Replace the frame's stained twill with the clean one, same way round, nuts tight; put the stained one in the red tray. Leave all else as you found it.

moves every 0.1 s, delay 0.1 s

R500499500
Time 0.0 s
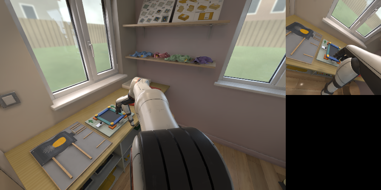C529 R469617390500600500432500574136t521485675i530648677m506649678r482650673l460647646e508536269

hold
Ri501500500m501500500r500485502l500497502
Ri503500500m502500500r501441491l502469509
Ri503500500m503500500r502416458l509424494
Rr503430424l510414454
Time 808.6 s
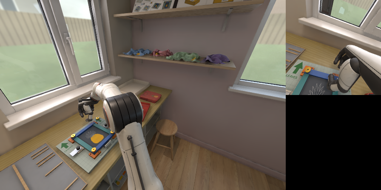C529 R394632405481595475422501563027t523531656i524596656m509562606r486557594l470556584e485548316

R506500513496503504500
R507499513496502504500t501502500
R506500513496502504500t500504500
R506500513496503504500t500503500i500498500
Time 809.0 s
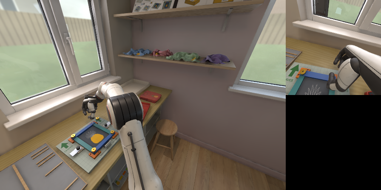C529 R396632410474592470424500565022t524535655i524594656m509562606r486557594l470556584e485551322

R506500513496502503500t500505498i501495498m500500497r500500497l500500498
R507500513496502503500t500501500i500499500m499500500r499500500l500499500
R506501513496502504500t500501500i500502500r500500501l500500501
R505502512496502504500t500500501m500500502
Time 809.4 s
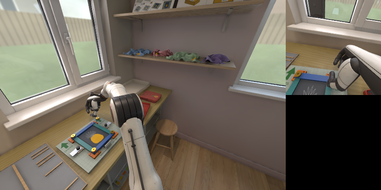C529 R398633415470589466426501567017t524539654i525592656m509562604r486557593l470555584e486554326

R506504511496502504500
R505506510497502504500
R505508510497502503500
R505509509497502503500
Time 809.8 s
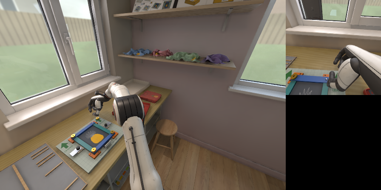C529 R400635421463585461428501569018t524539655i524595656m509562606r486557594l470556585e486559332

R504509509497502503500
R504508508497502503500
R504509508497501503500
R504509508498501503500
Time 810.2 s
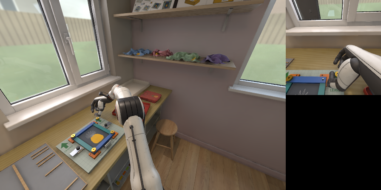C529 R401639424459581458429501571018t524539655i524595656m509562606r486557594l470556585e487562336

R504509508497501503500
R504508508497501503500
R505510508498502503500
R504509507498502503500
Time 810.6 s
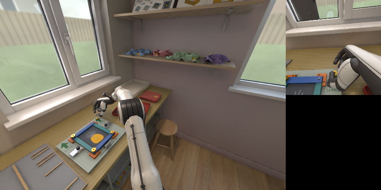C529 R403643428455578455430501572018t524539655i524595656m509562606r486557594l470556585e487567341

R502508504
R501508502499500501500
R501507500
R501506500
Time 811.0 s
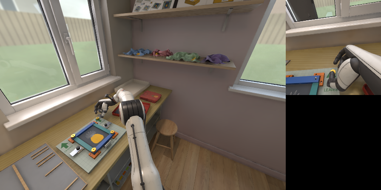C529 R404647430453575454431501572018t524539655i524595656m509562606r486557594l470556585e488571344

R500503499
hold
hold
hold
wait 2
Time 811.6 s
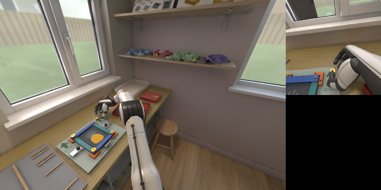C529 R403649430453575454431501572018t524539655i524595656m509562606r486557594l470556585e487571344

R500498499
hold
hold
R500499499
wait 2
R499501497
R497503496
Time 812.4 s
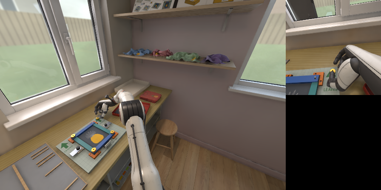C529 R403649430453575454431501572018t524539655i524595656m509562606r486557594l470556585e487571344

R496505496
R497507496
R498507496
R499506498
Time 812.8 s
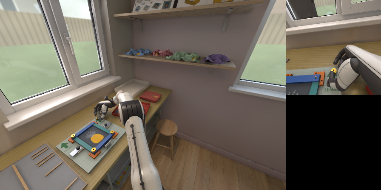C529 R402651429453576454431501572018t524539655i524595656m509562606r486557594l470556585e487571344

R500503499
hold
hold
R500500499
R500502499
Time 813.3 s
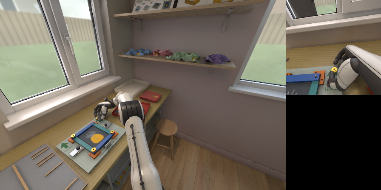C529 R402653428453575454431501572018t524539655i524595656m509562606r486557594l470556585e486572344

R501504499
R501504499
R500504499
R500504499
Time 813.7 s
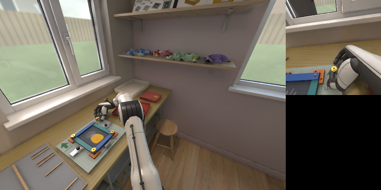C529 R402655428453575454431501572018t524539655i524595656m509562606r486557594l470556585e486573345

R500499499
hold
Ri499500501
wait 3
R501500499501500501500t500502500i500499501
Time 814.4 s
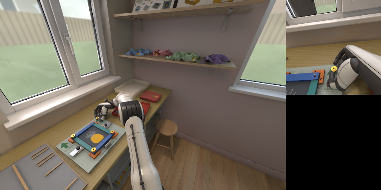C529 R401655429453575454431501572018t524539655i524594656m509562606r486557594l470556585e486573345

R501500499502500502500t500505500i500495500
R501500499502500502500
Ri501495500
Rt500502500i501495500
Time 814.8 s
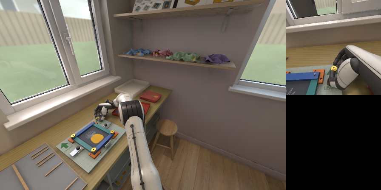C529 R402655429451575456431498572012t525543655i525590657m509562606r486557594l470556585e487572344

Ri501495500
Rt499502500i500495500
Rt499500499i500499499m500500499r500500499l500500499
Rt499502499i500497498m500500496r500500496l501500497
Rm500499495l501501496
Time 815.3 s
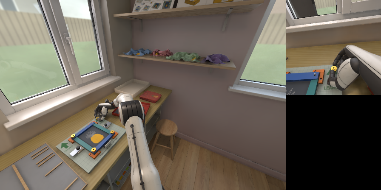C529 R402655429451575456431498572010t525543654i525586657m509562605r486557593l469556584e487572344

R500500499t500504499i501496499m500500495r500500496l501501496
Rm500500495r500500496l501501496
Rm500500495r500500496
Rm500500496r500501496l500501497
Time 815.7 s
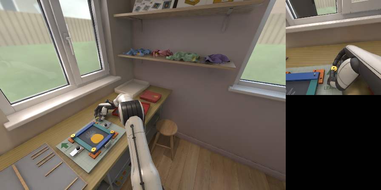C529 R402655429451575456431498572009t525544654i526585657m509562599r486557589l470557580e487572344

Rm500500496r500501496l500501497
R500499499
R500497499m500501497r499501497l500501497
R500495499
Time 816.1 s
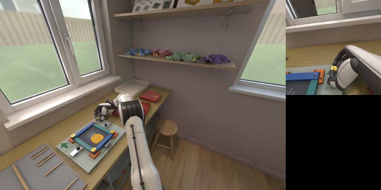C529 R401655429451575456431498572009t525544654i526585657m509562594r487558584l470558576e487572344

R500494499t500503499m500501499r499502499l500500499
R501493499i500498499m500500501r500501501l500499501
R501493499m500500502l501499502
R500495499m500500502r500500502
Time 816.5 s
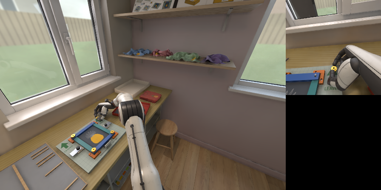C529 R402653428451575456431498572009t525544654i526585657m509562593r486559583l469558575e487571344

hold
hold
hold
R501498499504500497500t500502500m500500502r500500501l500500501
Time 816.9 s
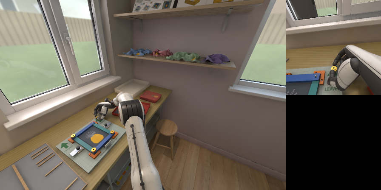C529 R401652428451575456431498572009t525544654i525586657m509563594r486559584l470558576e487571344

R501497498508500493500
R500496496510500489500
R500496496512500487500
R501495496513500486500t501504499i500497499
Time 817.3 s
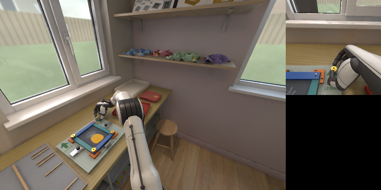C529 R402652428463587468431497572009t524544655i525586657m509563596r486559585l469558577e485564337

R501495495513501486500i500496499m500500499
R501496495513501485500t501504498r500500499l501500499
R501497495513500485500t501505498i501495498m500500497r500501498l501500498
R500497495513499485500t500505498r500501497l501501498
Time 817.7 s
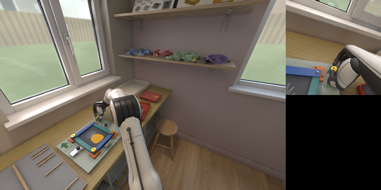C529 R404652428482597486431498573008t525544654i525585657m509563595r486559584l469558576e483557328

R500497495513499485500m500501497l500501498
R500498495513500485500t500504499
R501498495513500485500
R500499496512500487500
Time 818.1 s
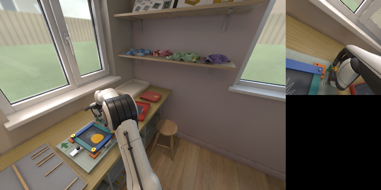C529 R405652427502600502431500572008t525545654i525585657m509563592r486560582l469559574e481553322

R500499497511500489500
R500500498506499493500
R500499499502499497500
Rt500503499r499500499
